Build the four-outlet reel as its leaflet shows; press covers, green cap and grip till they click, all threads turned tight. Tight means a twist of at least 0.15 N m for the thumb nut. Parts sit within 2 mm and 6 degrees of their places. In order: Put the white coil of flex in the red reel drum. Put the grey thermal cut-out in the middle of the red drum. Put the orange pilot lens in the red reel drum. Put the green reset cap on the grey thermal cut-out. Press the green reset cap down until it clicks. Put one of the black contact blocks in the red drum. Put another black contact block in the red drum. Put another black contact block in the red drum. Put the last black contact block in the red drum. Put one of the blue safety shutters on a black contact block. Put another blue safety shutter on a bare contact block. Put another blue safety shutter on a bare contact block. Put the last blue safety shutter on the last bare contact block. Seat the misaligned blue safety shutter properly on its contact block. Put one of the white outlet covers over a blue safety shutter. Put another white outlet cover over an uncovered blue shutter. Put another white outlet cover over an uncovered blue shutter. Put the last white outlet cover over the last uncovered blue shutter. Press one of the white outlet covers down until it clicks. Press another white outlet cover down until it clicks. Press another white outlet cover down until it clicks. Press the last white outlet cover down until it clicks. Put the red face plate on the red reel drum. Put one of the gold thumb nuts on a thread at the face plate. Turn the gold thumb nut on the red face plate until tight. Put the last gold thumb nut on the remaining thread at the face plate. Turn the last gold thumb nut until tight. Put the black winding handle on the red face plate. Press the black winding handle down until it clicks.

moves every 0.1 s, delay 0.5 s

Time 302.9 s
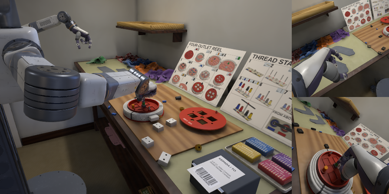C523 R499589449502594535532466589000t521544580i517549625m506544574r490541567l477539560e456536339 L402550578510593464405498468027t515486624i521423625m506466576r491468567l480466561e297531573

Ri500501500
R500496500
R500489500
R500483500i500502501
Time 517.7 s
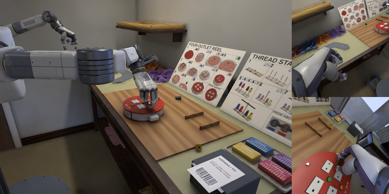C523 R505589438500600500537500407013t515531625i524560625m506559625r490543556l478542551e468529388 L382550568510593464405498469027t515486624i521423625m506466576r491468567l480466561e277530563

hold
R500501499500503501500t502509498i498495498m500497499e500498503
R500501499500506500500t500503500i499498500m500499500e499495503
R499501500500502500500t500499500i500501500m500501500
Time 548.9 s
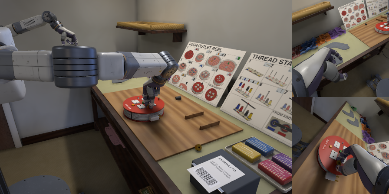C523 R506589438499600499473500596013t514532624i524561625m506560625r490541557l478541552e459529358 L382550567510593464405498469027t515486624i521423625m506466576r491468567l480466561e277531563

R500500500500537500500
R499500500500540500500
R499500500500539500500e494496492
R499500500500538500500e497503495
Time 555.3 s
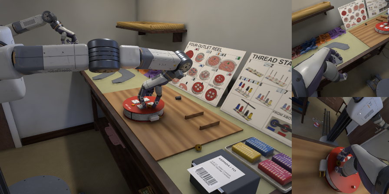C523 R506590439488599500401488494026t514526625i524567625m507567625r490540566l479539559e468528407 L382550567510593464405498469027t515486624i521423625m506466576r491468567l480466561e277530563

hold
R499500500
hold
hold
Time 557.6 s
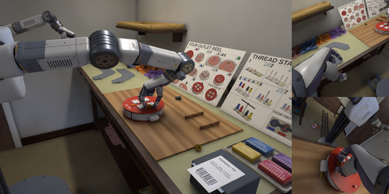C523 R506590438485599500401485502024t515527625i524566625m507567625r490540566l479539559e468528410 L382550567510593464405498469027t515486624i521423625m506466576r491468567l480466561e277530563

Rt500508498i499497499m499496498
Rt501519494i498494497m499491496r500500498l500500498
Rt502524492i498491496m499489495r500500497l501500497
hold
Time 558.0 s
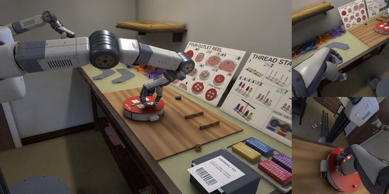C523 R506590438485599500401485502016t515530625i524560626m507562626r490540566l479539559e468528410 L382550567510593464405498469027t515486624i521423625m506466576r491468567l480466561e277530563

R499500500500512500500t502521493r500500497l501501497e502498482
R499500499500533500500r500500497e504495451
R499500498500551500500t502522492i497490496m500490496l500500498e501495420
R498500498500559500500t503525491i497489496m500488496r500500497l500500498e494499405
R498500498501561500500t504527489i497487495m500487494l500500498e485509401
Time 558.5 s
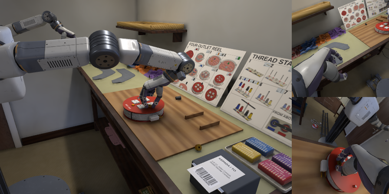C523 R506590438485599500401485502013t515532624i524559625m506561625r490540564l479539557e468528410 L382550567510593464405498469027t515486624i521423625m506466576r491468567l480466561e277530563

R498500499501561500500t505528489m500486494r500501497l500501498e476511408
R499499499501560499500l500501498
R499500499500559499500m499485493
R499500500501554499500r499501499l500501499
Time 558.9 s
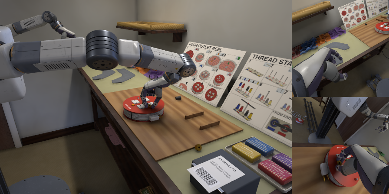C523 R506590438487599506412486546012t514533624i524558625m506561625r490540561l479540555e468526385 L382550567510593464405498469027t515486624i521423625m506466576r491468567l480466561e277530563

R499500500501544500500
R499500500501535500500
R499500500501530500500t506527489i497486495r500501499e489486488
R499500500501529500500e491486491
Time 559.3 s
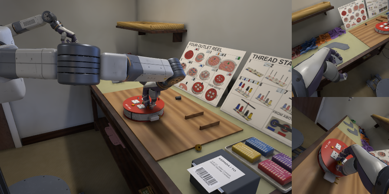C523 R506590438495599513472486595012t514533624i524558625m507562626r491541558l479541552e457528355 L382550567510593464405498469027t515486624i521423625m506466576r491468567l480466561e277530563

R499500500500528500500e494491494
R499500501500527500500t509527489r500501499e497500496
R500500501500527500500e500506499
R500500500500527500500t512527489i497489495m499483492
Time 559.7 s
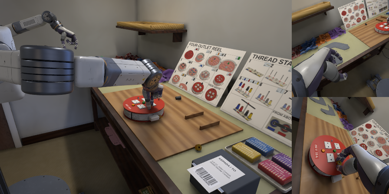C523 R505590438503599513527486595011t512534624i524558625m507562626r490542557l478541551e451525345 L382550567510593464405498469027t515486624i521423625m506466576r491468567l480466561e277530563

R501500500500524500500e503509502
R501500500500520500500t514527489
R501500500500518500500e505509505
R501499500500516500500t516528488m497482491
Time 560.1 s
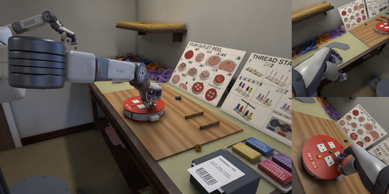C523 R505590438508599512559486579011t510534624i524556625m507563626r490543556l478541551e449524343 L382550567510593464405498469027t515486624i521423625m506466576r491468567l480466561e277530563

R500500500500516500500e505506505
R501500499500516500500
R500500500500516500500t507525489i498493497m500481491
R500500500500499500500
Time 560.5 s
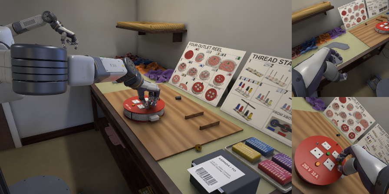C523 R505590438511599509580486559011t509534624i525556625m508563626r490543556l478541551e450527344 L382550568510593464405498469027t515486624i521423625m506466576r491468567l480466561e277530563

hold
Rt508525489m498480490
hold
hold
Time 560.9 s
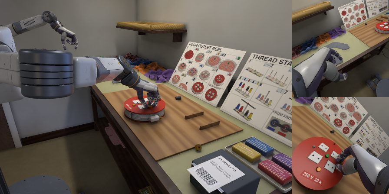C523 R505590438513599506590486541008t516535624i524553624m505564626r490543556l478541551e453528347 L382550567510593464405498469027t515486624i521423625m506466576r491468567l480466561e277530563

Rt505523491i498494497m497481491
Rt502511497i499497499m498491497
Rt500499500i500501500m500501500
Rt500498500i500502500m500503500
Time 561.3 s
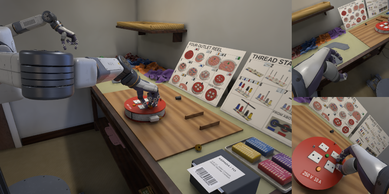C523 R505590438513599507588486544008t517535624i524553624m509563626r490543556l478541551e452529346 L382550567510593464405498469027t515486624i521423625m506466576r491468567l480466561e277530563

Rt501496500i500504500m501504500
Rt500493500i501511501m499506499r500499502l500499502
Rt500492500i501513501m498504499r500498506l500499503
Rt499492500i500512501m498500499r500499505l501497504
Rt499494500i499504501r500499503l501499505
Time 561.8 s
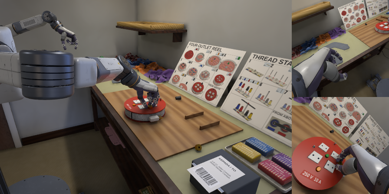C523 R505590438513599507589486544012t516533624i524555624m509566627r490543556l478541551e452529346 L382550567510593464405498469027t515486624i521423625m506466576r491468567l480466561e277530563

R500500499500495500500t499497501r500500502
R501499499500488500500t500501500i500498500m499499500r500500502
R501499498500483500500r500500502l500500502
R501499498500481500500t500502500r500500502
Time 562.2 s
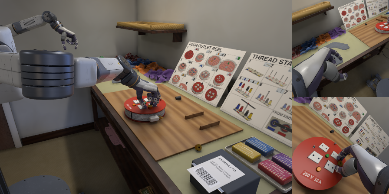C523 R505590438513599507589486544028t516526624i524567625m507570625r490541560l478540554e452529346 L382550567510593464405498469027t515486624i521423625m506466576r491468567l480466561e277530563

R501499499500480500500r500500502
R501499499500480500500r500500502l500500501
R501499499500480500500t500501500
R502499499500481500500r500499501
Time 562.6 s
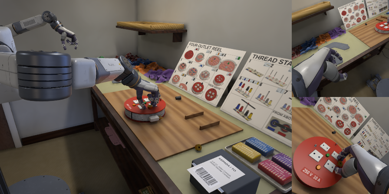C523 R505590438512599508582486555028t515525624i524567625m506568625r490541563l479539558e450529344 L382550567510593464405498469027t515486624i521423625m506466576r491468567l480466561e277530563

R502499499500481500500r500499501e501497502
R501500499500480500500
R501500499500480500500
R501501499500480500500
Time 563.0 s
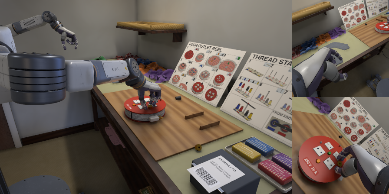C523 R505589438509599511565486575027t515526624i524567625m506568625r490541565l478539559e449529342 L382550567510593464405498469027t515486624i521423625m506466576r491468567l480466561e277530563

R501501499501480500500
R501501499501480500500
R501501499500480500500
R501501499500481500500
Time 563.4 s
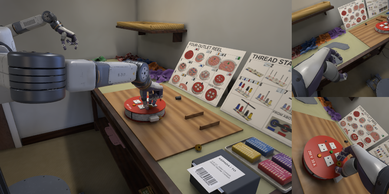C523 R506589437506599513543486589026t515526624i524567625m506568625r490540566l478539559e449529342 L382550567510593464405498469027t515486624i521423625m506466576r491468567l480466561e277530563

R501501500500486500500
hold
R500501500500498500500
hold
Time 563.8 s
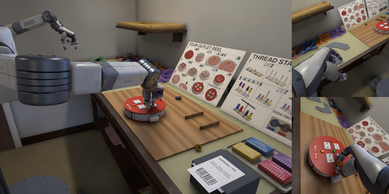C523 R506589437502599514519486597026t515526624i524567625m506568625r490540566l478539559e451531345 L382550567510593464405498469027t515486624i521423625m506466576r491468567l480466561e277530563

hold
R500500500t500505500i500496500m500495500
hold
Ri500496500m500495500
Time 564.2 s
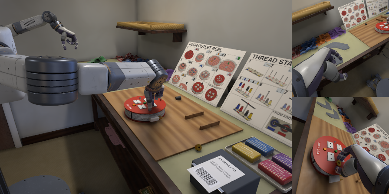C523 R506590437500599515506485599026t515526624i524567625m506568625r490540566l478539559e453532347 L382550567510593464405498469027t515486624i521423625m506466576r491468567l480466561e277530563

Rt500499500i500496500m500495500
Ri500496500m500495500
Ri500495500m500497500
Rt500507498i499498499m500497498
Rt501518495i498494497m500493496r500500498l501500498
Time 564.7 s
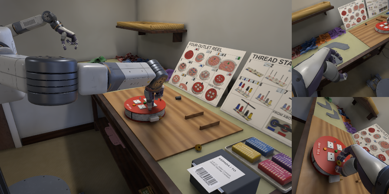C523 R506590437500599515506485599019t515530624i524564625m506564625r490540566l478539559e453532347 L382550567510593464405498469027t515486624i521423625m506466576r491468567l480466561e277530563

Rt502528490i498489495m499488494r500500497
Rt503527490i498487495m499487494l501500497
R500499500500504500500r500500497
R500500500500515500500m500487494r500500497l501500498e492492490
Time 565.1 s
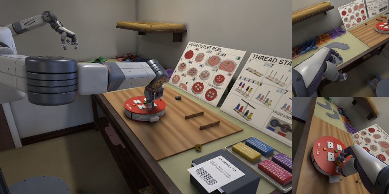C523 R506590437500599515506485599017t515528624i524560626m506560626r490540566l478539559e453532347 L382550568510593464405498469027t515486624i521423625m506466576r491468567l480466561e277530563

R499500500500527499500r500500497l501500498
R499500500500533499500r500500497l500500498
R499500500500532500500t502518494i498492497m499489495r500500497l500500498
R500500500500530501500t504517495i498494498l500500498
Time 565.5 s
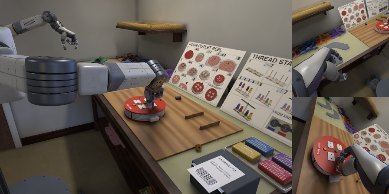C523 R506590437500599514507486599013t515532624i524560625m506560625r490540563l479539557e453532347 L382550567510593464405498469027t515486624i521423625m506466576r491468567l480466561e277530563

R500500500500529500500t506518494m499487494r500501498l500501498e497503496
R500500500500532500500t509520493i498492497m499486493e500508499
R500500500500535500500t510523492i498491497m499484493l500501499e504512503
R501499500501529499500t511524491m499483492r499501499l500501499
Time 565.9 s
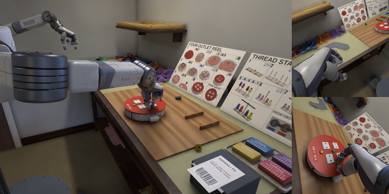C523 R506590437506599513543486589012t512532623i524558624m507562626r491540559l479539554e449529342 L382550567510593464405498469027t515486624i521423625m506466576r491468567l480466561e277529563

R502499500501517499500
Rt514524490r499501499l500501499
R500500500500499500500t514525490r500501499
hold
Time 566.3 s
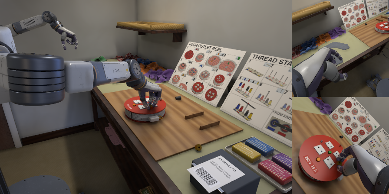C523 R506590437510599509575486564011t509533623i523557624m505562626r491540558l479540552e449531342 L382550568510593464405498469027t515486624i521423625m506466576r491468567l480466561e277530563

Rt515524490m501483491r500502499
hold
hold
Rt512519494i499494498m500486494
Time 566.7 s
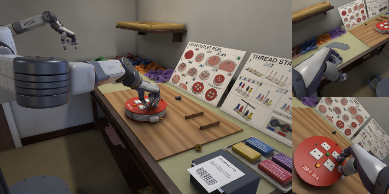C523 R506590437512599508583485554010t508534623i523556624m504562626r490541556l478542551e450532343 L382550567510593464405498469027t515486624i521423625m506466576r491468567l480466561e277530563

Rt504507498i499498499m500495498
Rt500499500i500501500m499501500r500499500
Rt500497500i500503500m499503500
Rt501495500i500505500m499505499
Rt504493501i500510501m500506499r500500503l500498504
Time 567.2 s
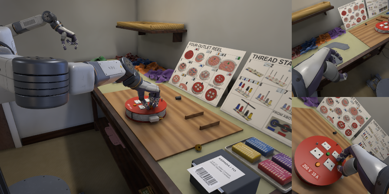C523 R506590437512599508582485555011t509533623i524556624m506562626r490543556l478542551e450532343 L382550567510593464405498469027t515486624i521423625m506466576r491468567l480466561e277530563

Rt505494501i500511501m501504499r500499504l500499503
Rt505497501i500507501r500498507l501498506
R499499500m501500500
R499493500t503500500r500500504l500500503
R500486500t502500500i500499500r500500502l500500502
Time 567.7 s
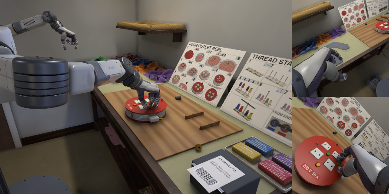C523 R506590437512599508583485554019t509529623i524560624m505566625r490542556l478542551e450532343 L382550567510593464405498469027t515486624i521423625m506466576r491468567l480466561e277530563

R500481500t501500500m500499500r500500502l500500502
R500481500r500500502
R500488500
Rr500500501
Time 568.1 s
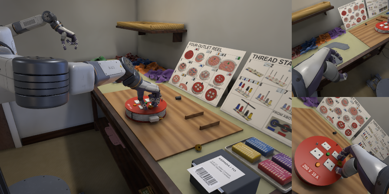C523 R506590437512599508583485554029t514525624i524569625m506569625r490540563l479539557e450532343 L382550567510593464405498469027t515486624i521423625m506466576r491468567l480466561e277530563

hold
hold
Rt500499501i500502501
R500499500t500491502i499511502m499493496
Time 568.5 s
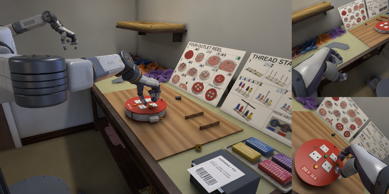C523 R506583437512599508583485554028t515525624i524568625m506568625r490540565l478539559e449530342 L382550567510593464405498469027t515486624i521423625m506466576r491468567l480466561e277530563

Rt499478502i496525502m499479478
Rt500469499i493532498m500477461
Rt500471497i493526496m501486459
Ri495514496m501497474
Rm501499490
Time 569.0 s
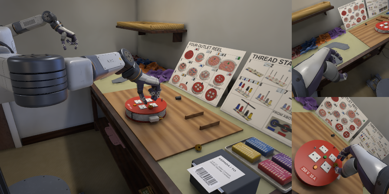C523 R506583437512599508583485554031t515523625i524571626m506567624r490540566l478539559e449530342 L382550567510593464405498469027t515486624i521423625m506466576r491468567l480466561e277530563

Rm500499494
Rm500499496
hold
Rt500503501i500494502
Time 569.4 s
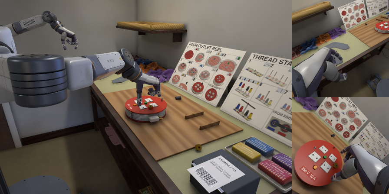C523 R506582437512599508583485554070t515490624i516604624m506545580r490540566l478539559e449530342 L382550567510593464405498469027t515486624i521423625m506466576r491468567l480466561e277530563

R505502494500500501500t500512502i500482502
R511503487t500511501
R520503475500500502500t500513500i500488500
R528501466501500503500t500510499i500490499
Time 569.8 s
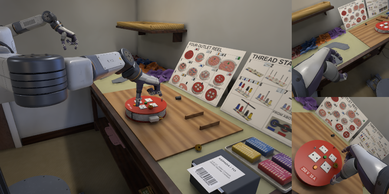C523 R506582437512599508583485554072t515488623i515605624m506544574r490540566l478539559e449530342 L382550567510593464405498469027t515486624i521423625m506466576r491468567l480466561e277530563

R535500458501500504500t500511500i500489500
R538500454501500505500t500514500i500488500
R538500453500500505500t500513500i500489500
R539500453500500504500t500511500i500495500e498499499
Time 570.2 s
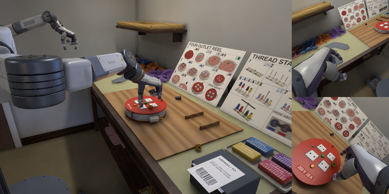C523 R509583433511599508583486554051t515500625i515588626m506544574r490540566l478539559e448531340 L382550568510593464405498469027t515486624i521423625m506466576r491468567l480466561e277530563

R539500453500499504500t500509500i500495500e502497503
R539500453501499504500t500503500i500494499e506496507
R538501454501500504500t500499500i499498500e512499512
R537503455500500504500t500505499i500494499
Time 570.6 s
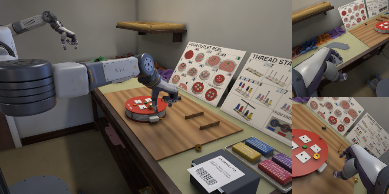C523 R523583415504599509584491554029t515515624i515574625m506544574r490540566l478539559e444532337 L382550567510593464405498469027t515486624i521423625m506466576r491468567l480466561e277530563

R535509458500500504500t501516496i502485496m500500497r500500497l501500498
R531514462500500503500t500503500i500498500m500499500r499500500l501500500
R524516471500500502500t500497501i499506501m500500501r500500501l500500501
R518513478
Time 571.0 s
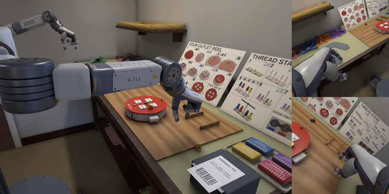C523 R538583397499599511584495555020t515521624i515568625m506544574r490540566l478539559e447531339 L382550567510593464405498469027t515486624i521423625m506466576r491468567l480466561e277530563

R510508488499500501500
hold
hold
R500500499
